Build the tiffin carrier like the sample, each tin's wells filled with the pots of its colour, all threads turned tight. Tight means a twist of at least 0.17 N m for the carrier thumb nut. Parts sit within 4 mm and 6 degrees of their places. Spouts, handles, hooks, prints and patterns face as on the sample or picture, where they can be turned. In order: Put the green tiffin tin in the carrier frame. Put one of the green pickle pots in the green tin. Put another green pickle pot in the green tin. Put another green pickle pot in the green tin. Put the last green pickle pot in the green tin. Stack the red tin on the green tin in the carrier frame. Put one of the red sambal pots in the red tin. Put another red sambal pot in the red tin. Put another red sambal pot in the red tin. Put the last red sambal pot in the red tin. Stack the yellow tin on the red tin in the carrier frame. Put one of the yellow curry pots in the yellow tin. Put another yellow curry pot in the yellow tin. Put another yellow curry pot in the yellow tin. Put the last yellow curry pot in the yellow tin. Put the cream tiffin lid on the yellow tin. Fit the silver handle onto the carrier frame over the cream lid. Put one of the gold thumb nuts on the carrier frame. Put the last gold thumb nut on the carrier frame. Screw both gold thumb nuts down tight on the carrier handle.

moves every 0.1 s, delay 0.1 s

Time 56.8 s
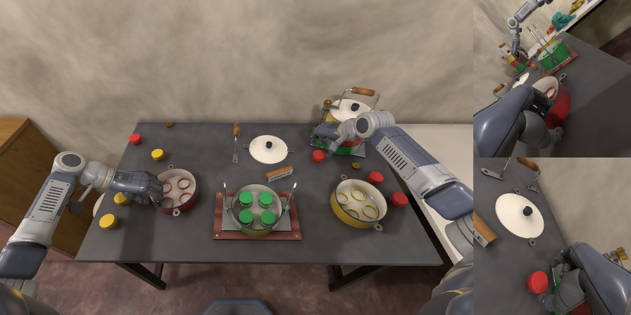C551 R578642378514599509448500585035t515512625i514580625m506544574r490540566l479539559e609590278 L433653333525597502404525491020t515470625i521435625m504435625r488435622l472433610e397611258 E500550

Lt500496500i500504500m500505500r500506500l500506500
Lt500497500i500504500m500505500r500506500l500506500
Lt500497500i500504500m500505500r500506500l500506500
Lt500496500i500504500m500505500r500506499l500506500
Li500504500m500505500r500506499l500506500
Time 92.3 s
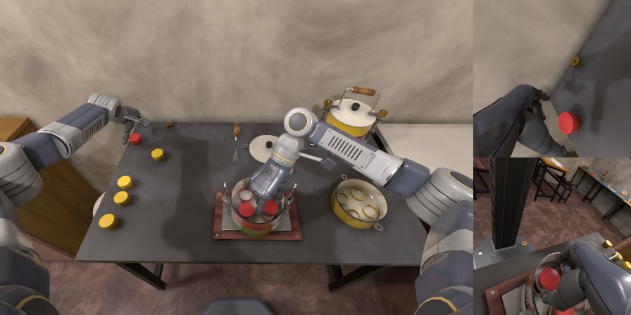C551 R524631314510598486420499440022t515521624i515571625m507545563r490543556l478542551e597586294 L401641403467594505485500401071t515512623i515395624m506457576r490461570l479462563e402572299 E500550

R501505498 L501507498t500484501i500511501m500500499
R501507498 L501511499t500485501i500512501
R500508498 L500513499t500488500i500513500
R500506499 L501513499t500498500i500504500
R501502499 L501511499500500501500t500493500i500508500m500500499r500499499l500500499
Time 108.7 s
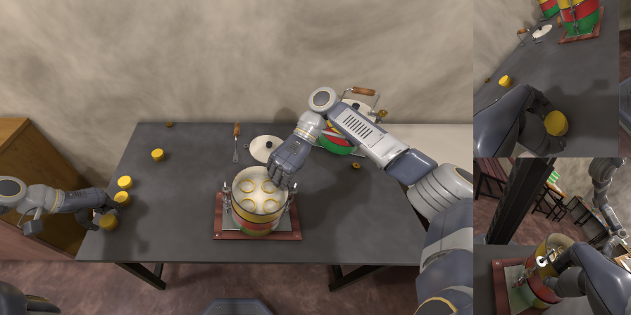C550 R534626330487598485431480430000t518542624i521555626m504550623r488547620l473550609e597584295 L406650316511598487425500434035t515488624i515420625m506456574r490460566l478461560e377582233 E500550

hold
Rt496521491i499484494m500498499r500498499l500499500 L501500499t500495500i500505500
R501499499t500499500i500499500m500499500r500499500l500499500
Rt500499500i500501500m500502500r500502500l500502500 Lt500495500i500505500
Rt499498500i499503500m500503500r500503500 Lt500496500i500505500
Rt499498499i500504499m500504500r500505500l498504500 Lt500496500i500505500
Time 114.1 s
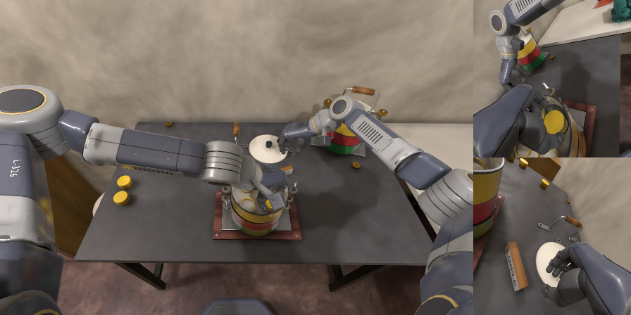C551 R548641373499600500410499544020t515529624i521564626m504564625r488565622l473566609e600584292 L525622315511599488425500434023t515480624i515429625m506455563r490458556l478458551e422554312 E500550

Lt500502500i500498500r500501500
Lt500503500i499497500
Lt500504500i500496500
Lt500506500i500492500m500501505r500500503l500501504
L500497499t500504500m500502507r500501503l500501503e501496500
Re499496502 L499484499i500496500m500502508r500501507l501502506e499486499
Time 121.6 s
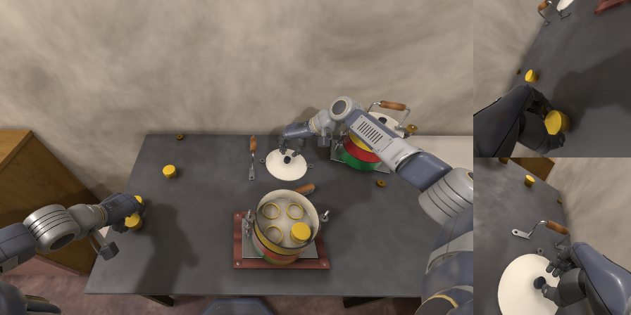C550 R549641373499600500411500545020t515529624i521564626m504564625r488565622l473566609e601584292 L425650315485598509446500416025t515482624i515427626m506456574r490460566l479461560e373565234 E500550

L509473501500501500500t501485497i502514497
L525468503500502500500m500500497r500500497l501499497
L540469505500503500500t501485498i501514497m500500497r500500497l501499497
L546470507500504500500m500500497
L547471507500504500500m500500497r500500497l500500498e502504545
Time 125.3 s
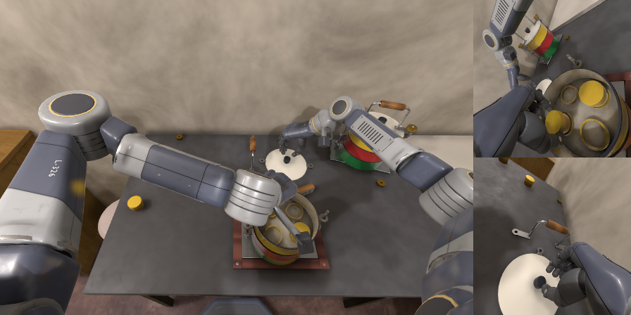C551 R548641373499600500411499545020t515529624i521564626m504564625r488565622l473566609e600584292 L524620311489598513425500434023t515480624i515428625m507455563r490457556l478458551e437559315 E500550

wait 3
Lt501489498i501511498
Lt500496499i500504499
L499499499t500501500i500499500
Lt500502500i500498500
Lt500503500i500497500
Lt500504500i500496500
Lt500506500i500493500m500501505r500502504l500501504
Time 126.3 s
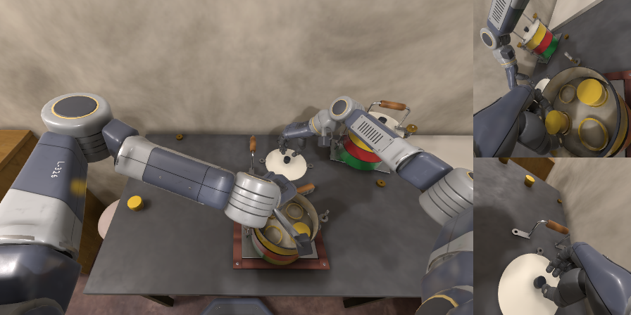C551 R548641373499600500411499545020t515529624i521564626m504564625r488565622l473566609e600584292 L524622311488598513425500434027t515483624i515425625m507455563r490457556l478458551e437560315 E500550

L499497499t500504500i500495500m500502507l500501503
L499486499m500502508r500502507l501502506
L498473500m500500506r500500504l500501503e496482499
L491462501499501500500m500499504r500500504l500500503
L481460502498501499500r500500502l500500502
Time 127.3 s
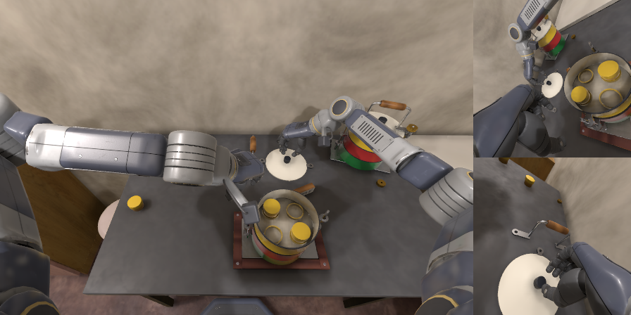C551 R548641373499600500411499545020t515529624i521564626m504564625r488565622l473566609e601583292 L503608315493599508423499436034t515487624i515420625m507457574r490459565l479460559e411553306 E500550

L452518508496502497500e449515453
L452518508496502497500e454513449
L451517509496502497500e462510448
L451517508496502497500e469508449
L451518508496502497500e478508454
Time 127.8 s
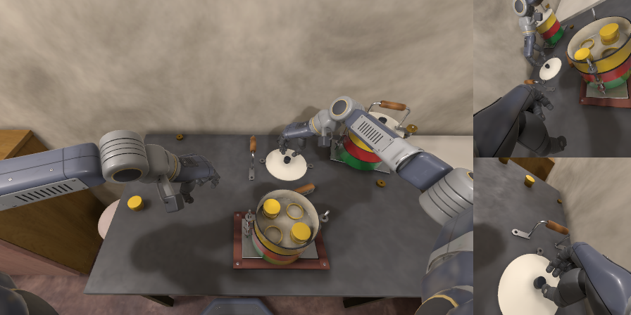C551 R549641373499600500411499545020t515529624i521564626m504564625r488565622l473566609e601584292 L477618320499600500421499439034t515487624i515420625m507457574r490460566l479460559e384561281 E500550

L452518508497502497500
L452517509497502498500
L452518508496502498500
L451518508496502498500
L451517508497503497500e499516480
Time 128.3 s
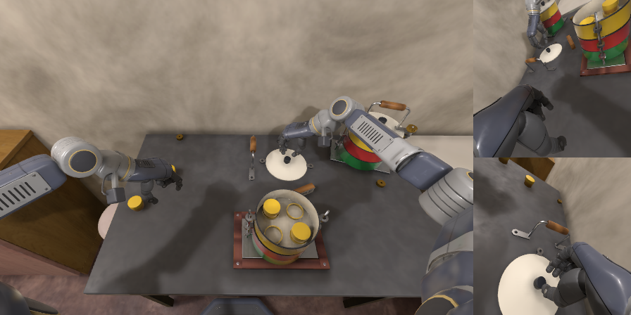C551 R549641373499600500411499545020t515529624i521564626m504564625r488565622l473566609e601584292 L450628325504600493419499441034t515487624i515420625m507457574r490460566l479460559e376569258 E500550

L452517509497503497500e501514488
L453517509497502498500e502513495
L455517508497502498500e503512500
L465516506497502499500
L478514503498501499500
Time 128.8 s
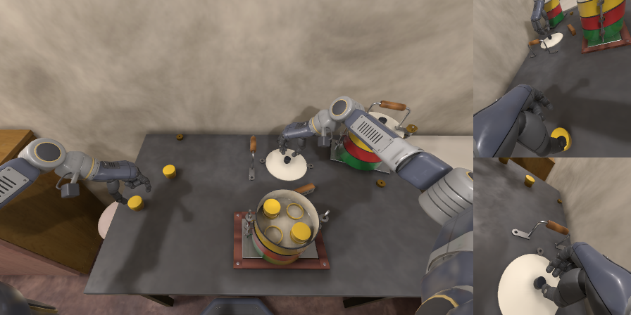C551 R549641373499600500411500545020t515529624i521564626m504564625r488565622l473566609e601584292 L425638330509599487417500444034t515487624i515420625m507457574r490460566l479460559e376577251 E500550

L490509501
hold
hold
hold
hold
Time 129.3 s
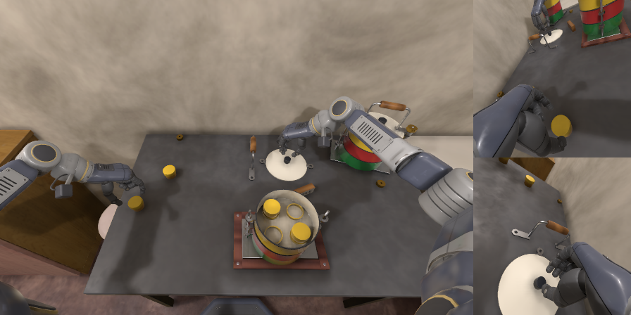C551 R549641373499600500411500545020t515529624i521564626m504564625r488565622l473566609e601584292 L421642331510598485416500445034t515487624i515420625m507457574r490460566l479460559e377580252 E500550

hold
L502499499
hold
hold
hold
L500508500
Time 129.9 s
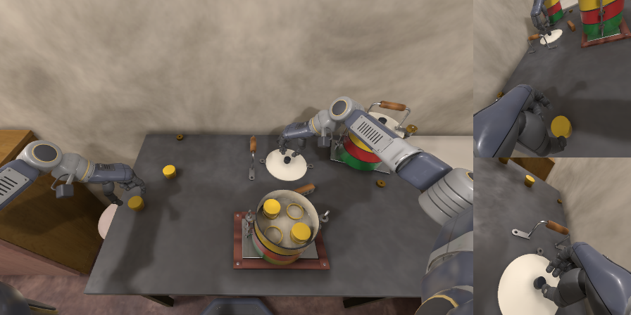C551 R549641373499600500411500545020t515529624i521564626m504564625r488565622l473566609e601584292 L422641331510598485416500445034t515487624i515420625m507457574r490460566l479460559e377580252 E500550

L500517500
L501519499
L501516499e502505504
L501509499e501502504
hold
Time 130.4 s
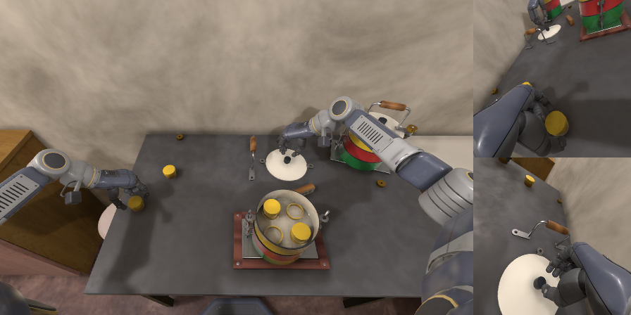C551 R549641373499600500411500545020t515529624i521564626m504564625r488565622l473566609e601584292 L422649331510598485416500445034t515487624i515420625m507457574r490460566l479460559e378583253 E500550

L500500499
hold
Lt500496500i501504500
Lt500495500i501505500
Lt500495500i500505500
L501500499t500496500i500505500
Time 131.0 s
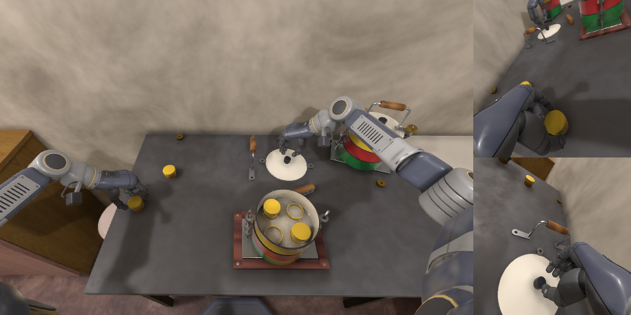C551 R549641373499600500411500545020t515529624i521564626m504564625r488565622l473566609e601584292 L422650331510598485416500445029t515484624i515423625m507457574r490460566l479460559e378583253 E500550

Lt500496500i500505500
Lt500496500i500505500
Lt499500500i500501500
Lt500495499i500505499m500500499r500500499
L500497499t500489498i501511498m500500497r500500497l500500498
L502486499500501501500t501485497i501514497
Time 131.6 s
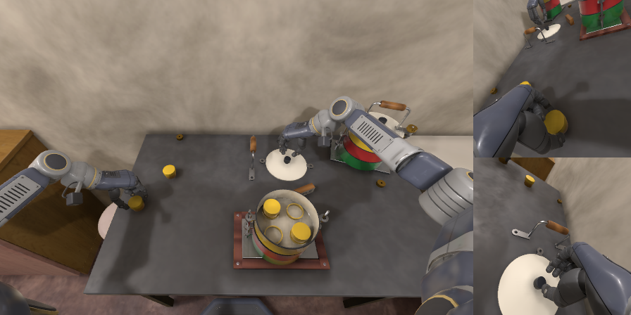C551 R549641373499600500411500545020t515529624i521564626m504564625r488565622l473566609e601584292 L422650331510598485416500445024t515481624i515427625m507457574r490460566l479460559e378584253 E500550

L507474497500503500500i502513497m500500497r500500497l501500497
L522470492500509500500t501485497i502515497m500500497r500500497
L536471487500515500500m500500497l501500498e498485513
L544472485500517500500m500500497r500500497l500500498e500485520
L545473485500518500500m500500497l500500498e501487521
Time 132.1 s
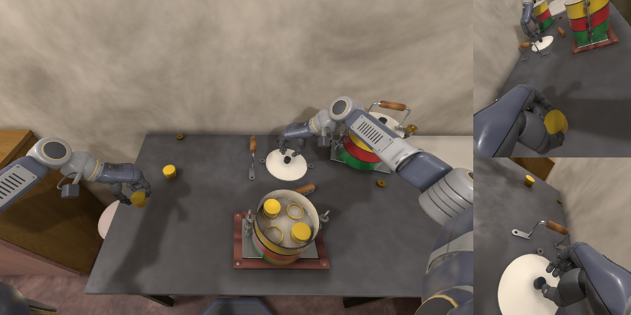C550 R549641373499600500411500545020t515529624i521564626m504564625r488565622l473566609e601584292 L430638328507599484410500456022t515480624i515428625m507457569r490460561l479460555e377578255 E500550

L545473484500518500500e504489525
L544473485500517500500m500500497r500499497l500499498e506489528
L543474485500517499500e509490531
L544474484500518499500e511489533
L544474484500518500500t502485497m500499498r499499499l500499499e515487537
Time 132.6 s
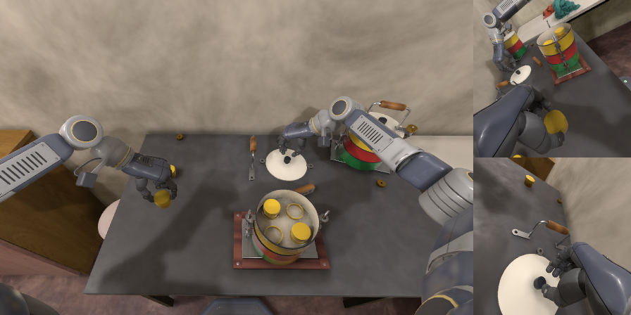C551 R549641373499600500411500545020t515529624i521564626m504564625r488565622l473566609e601584292 L454624320502599483401500488022t515480624i515429625m507457565r491459558l479459552e379571268 E500550

L544474485500517500500e518488538
L544474485500517500500e521489538
L544473485500518499500m500499499r500498499e527487540
L544474484500518499500
L544476484500517500500
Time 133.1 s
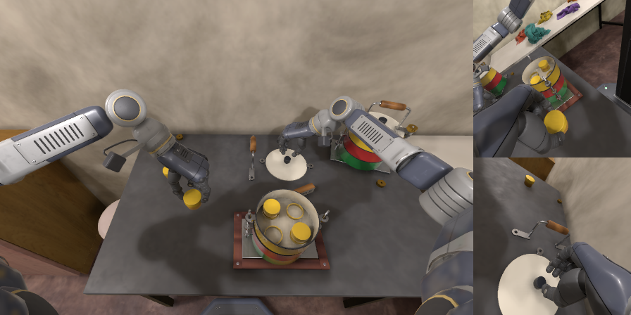C551 R549641373499600500411500545020t515529624i521564626m504564625r488565622l473566609e601584292 L478610312496599484402500522023t516480624i515429625m507455563r490458556l478458552e390564288 E500550

L545480484499517500500e542490538
L547484484500518500500e547490536
L549489483500518500500e552493533
L550495483500518499500e555497529
L548504483500517499500e556501523
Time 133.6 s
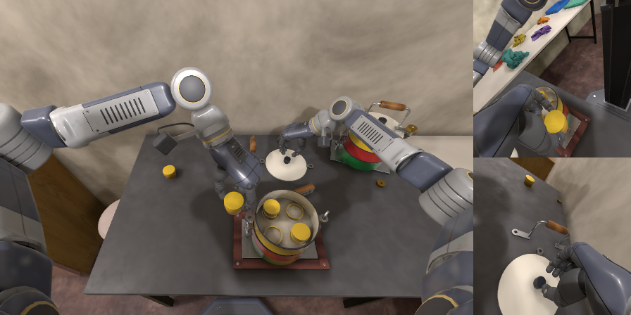C551 R549641373499600500411500545020t515529624i521564626m504564625r488565622l473566609e601584292 L503600303490598486415499553023t516480624i515429625m507455563r490457556l478458551e414559308 E500550

L544514484500515500500e553507516
L533528487500512500500e540517509
L520540491500508499500e527520504
L509538495
L501528498
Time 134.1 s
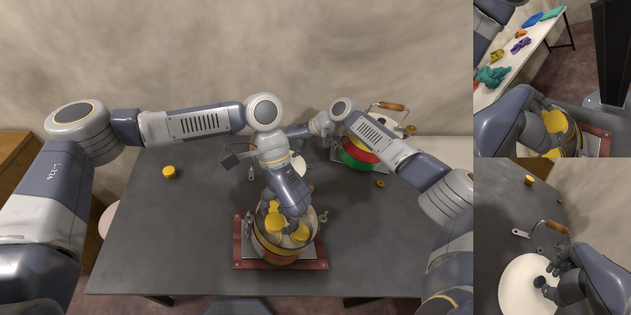C551 R548642373499600500411499545020t515529624i521564626m504564625r488565622l473566609e600584292 L523612296487598488431500573023t516480624i515429625m507455563r490457556l478458551e438564315 E500550

L499515499
hold
hold
L499499499
hold
hold
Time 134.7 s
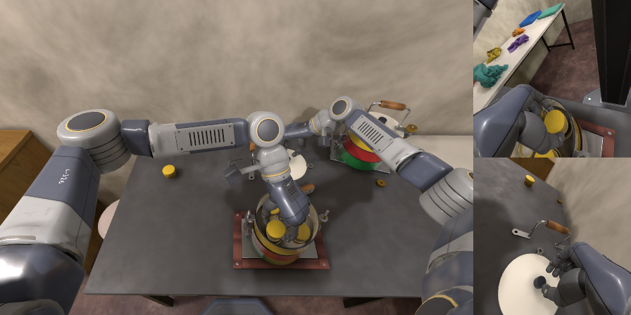C551 R548641373499600500411499545020t515529624i521564626m504564625r488565622l473566609e600584292 L524619296488599488431500573023t516480624i515429625m507455563r490457556l478458551e439568315 E500550

L498499499
L497499499
hold
hold
hold
L500503499
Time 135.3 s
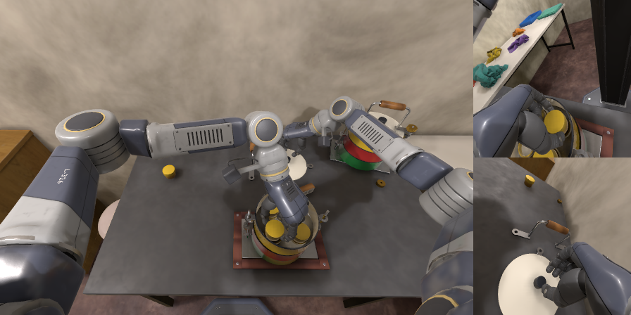C551 R548641372499600500411499545020t515529624i521564626m504564625r488565622l473566609e600584292 L524619296488599488431500573023t516480624i515429625m507455563r490457556l478458551e438568315 E500550

L500507499
L500508499
L499507499
L499504499
hold
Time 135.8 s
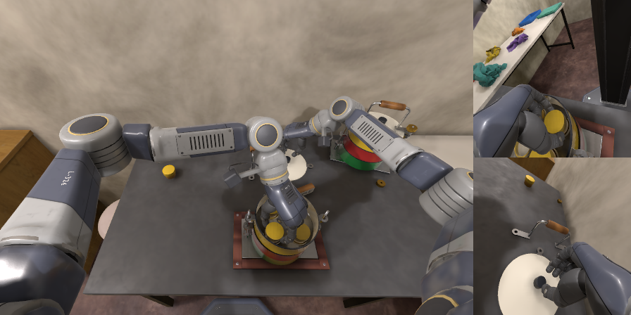C551 R548641372499600500411499545020t515529624i521564626m504564625r488565622l473566609e600584292 L524623296488599488431500573023t516480624i515429625m507455563r490457556l478458551e439570315 E500550

hold
Lt500493499i501508499
L499499499t499500500i500501500
Lt500502500i500499500
Lt500503500i500497500
Lt500503500i500496500
Lt500506500i500492500m500501503r500501502l500501502
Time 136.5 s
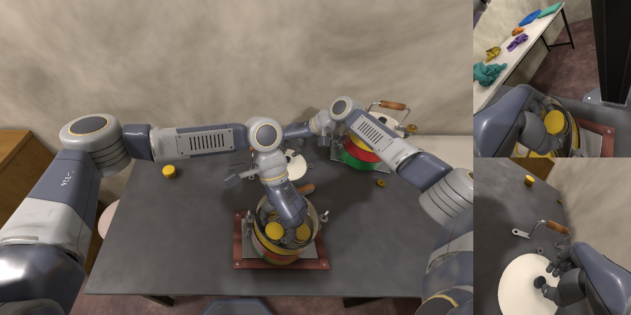C551 R548641372499600500411499545020t515529624i521564626m504564625r488565622l473566609e600584292 L524622296488599488431500573027t515483624i515426626m507455563r490457556l478458551e439570315 E500550

Lt500504500i500494500m500501506r500503503l500502504
L499497499r500502506l500501503
L499486499m500500506r500501504l501502503e500491501
L498474502m500500506l501502503e499483502
L491471514502495500500r500500502
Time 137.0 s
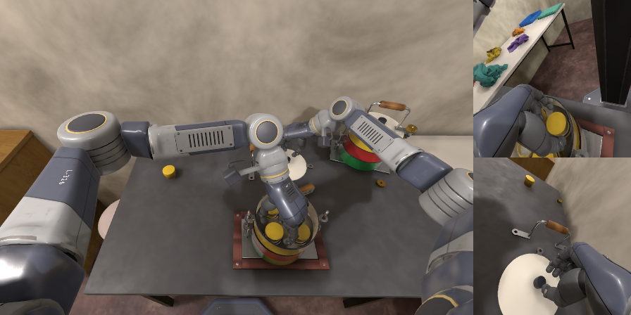C551 R548641372499600500411499545020t515529624i521564626m504564625r488565622l473566609e600584292 L524619296488599488431500573034t515487624i515420626m507456570r490460562l478461556e439569315 E500550

L484475528503490500500r500500502l500500502
L478482537504486499500r500500502
L474490541505484499500r500500502l500499501e470491493
L472495542505484499500m500500501r500500502l501500501e469492491
L469499540505484499500r500500502l501500501
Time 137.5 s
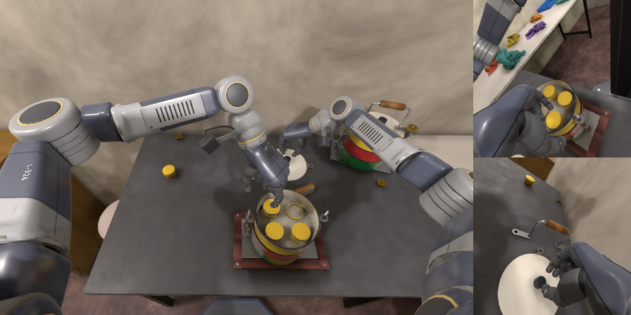C551 R548641372499600500411499545020t515529624i521564626m504564625r488565622l473566609e600584292 L516609311491599492419497558034t515487624i515419626m507456574r490460564l478461558e427561313 E500550

L466504536505483499500
L463509532505483499500
L461513528505483500500e466504481
L459517524505484500500e467504479
L458519521505484499500e468506477
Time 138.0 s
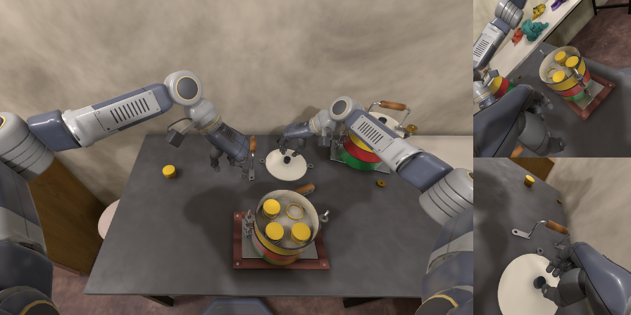C551 R549641372499600500411499545020t515529624i521564626m504564625r488565622l473566609e601584292 L495613333494600499404494526034t515487624i515419626m507456574r490460566l479461559e409563305 E500550

L458521520505484499500
L458520520505484500500
L459520520505485500500
L459520520505485499500e481509478
L458521520505484499500
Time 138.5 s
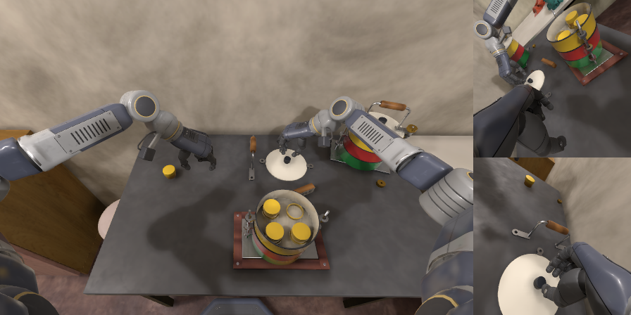C551 R549641372499600500411499545020t515529624i521564626m504564625r488565622l473566609e601584292 L472624345495600506400495496034t515487624i515419626m507456574r490460566l479461559e394568293 E500550

L458521521505484500500
L459520521505484500500
L459520520505484499500e491511483
L462520519505485499500
L471518514504489500500
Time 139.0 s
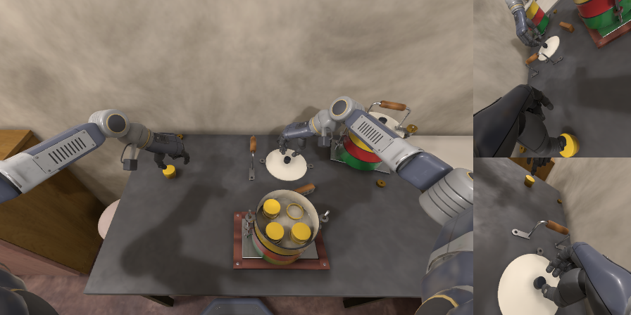C551 R549641373499600500411499545020t515529624i521564626m504564625r488565622l473566609e601584292 L450636357494599513406498466034t515487624i515419626m507456574r490460566l479461559e386574281 E500550

L482515509503493500500
L491509504
hold
hold
hold
L501499499500499500500
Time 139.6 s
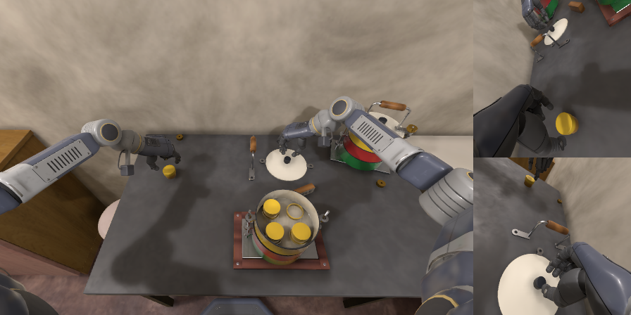C551 R549641373499600500411500545020t515529624i521564626m504564625r488565622l473566609e601584292 L442642361493598516409500458034t515487624i515419626m507456574r490460566l479461559e385578278 E500550

L501500499
L501507499
L501515499
L500518499e504508502
L500516499500499500500
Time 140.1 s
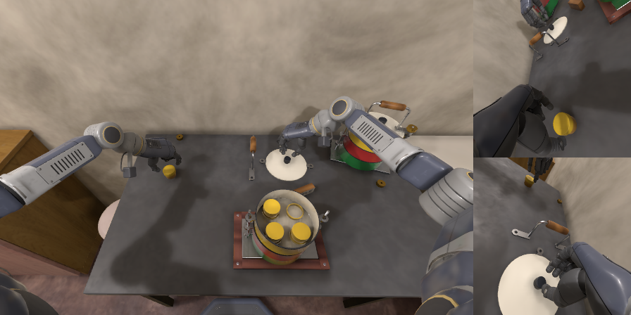C551 R549641373499600500411500545020t515529624i521564626m504564625r488565622l473566609e601584292 L443645361493599516410500457034t515487624i515419626m507456574r490460566l479461559e386580278 E500550

L501509499
hold
L500499499
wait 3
L501499499
hold
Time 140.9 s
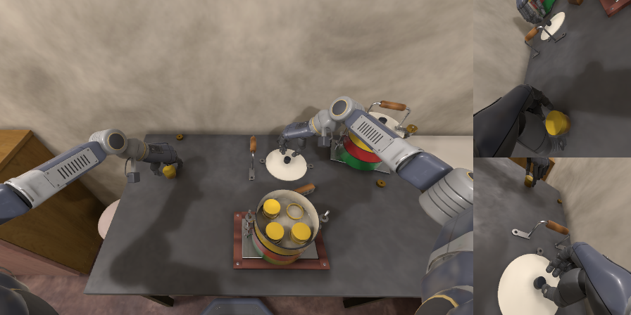C551 R549641373499600500411500545020t515529624i521564626m504564625r488565622l473566609e601584292 L443649361492599515410500456034t515487624i515419626m507456574r490460566l479461559e387582278 E500550

hold
hold
Lt500495500i500505500
L500500499
Lt500495500i500505500
Lt500496500i500506500
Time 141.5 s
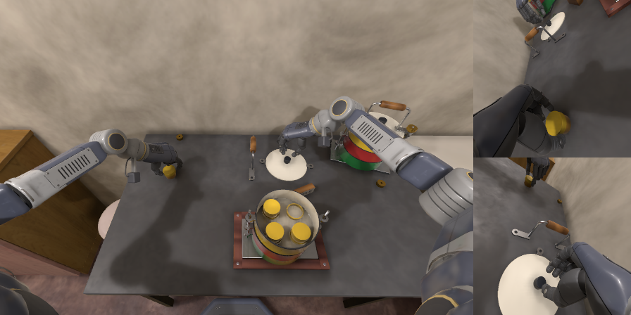C551 R549641373499600500411500545020t515529624i521564626m504564625r488565622l473566609e601584292 L443650361492599515410500456029t515483624i515424626m507456574r490460566l479461559e387582278 E500550

Lt500496500i500506500
Lt500496500i500506500
Lt500498500i500504499
L501497499t500493499i501508498m500500498r500500499l500499499
L503486497500501500500t501487498i502513497m500500497r500500497l500500497
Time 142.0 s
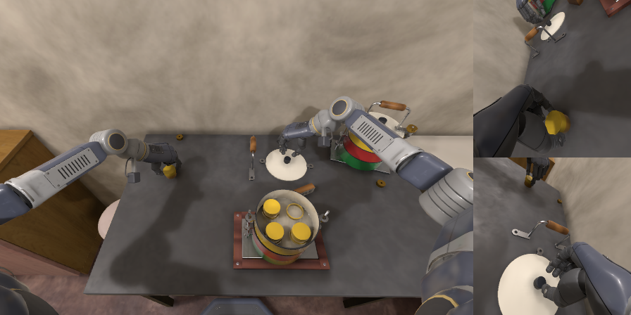C551 R549641373499600500411500545020t515529624i521564626m504564625r488565622l473566609e601584292 L443649361492599515410500456024t515482625i515428626m507456574r490460566l479461559e387582278 E500550

L508473495500503500500t501485497i502514497l501500497
L522468488500509500500t501484497i501515497m500500497r500500497l501500497e498484506
L536469480500514500500m500500497r500500497l501499497e501484510
L543471477500516500500m500500497e504485513
L543472477500517500500m500500497r500500497l500500498
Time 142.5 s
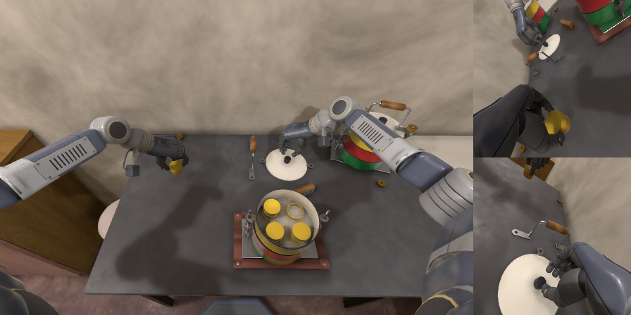C551 R549641372499600500411500545020t515529624i521564626m504564625r488565622l473566609e601584292 L454636355495598516404500471023t515480624i515429625m507456570r490460561l479461555e386575280 E500550

L543472477500517500500m500500497r500500497l500500498
L543472477500516500500e511489519
L543472477500516499500m500500497r500499498l500499498e514488521
L543473476500517499500e516487522
L543472477500517500500
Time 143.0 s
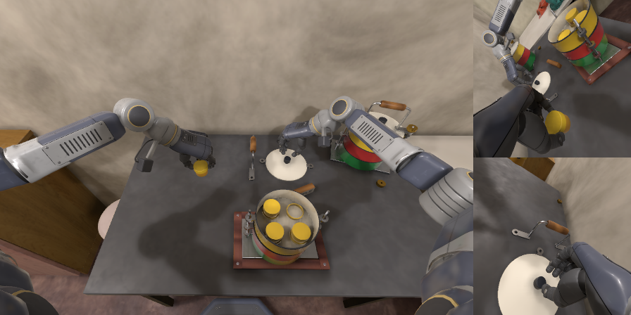C551 R549641373499600500411500545020t515529624i521564626m504564625r488565622l473566609e601584292 L478621343500598518400500502023t515480624i514429625m507456565r491459558l479460552e391569288 E500550

L542472477500516500500m500499498r499499499l500499499
L542472477500516500500
L543474477500517500500e529489525
L544477477499517500500t500485497r500499499l500499500e534487526
L546482476499517499500e536492524
